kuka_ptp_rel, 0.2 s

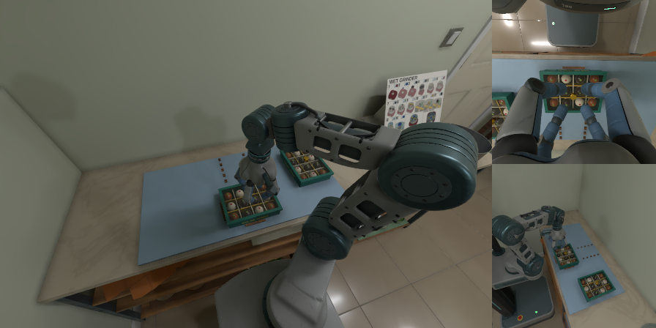R joints 50 -83 -19 128 -2 70 -12, 363 4 184, 1 2 -100, 69 72 2, 42, tips 0 -31 157, 30 0 158, 0 31 158, -30 0 157. Torso joints 512. Base. Camera 17 140 705, 66 -20 -73, -29 -96 0

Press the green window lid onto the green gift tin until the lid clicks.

END
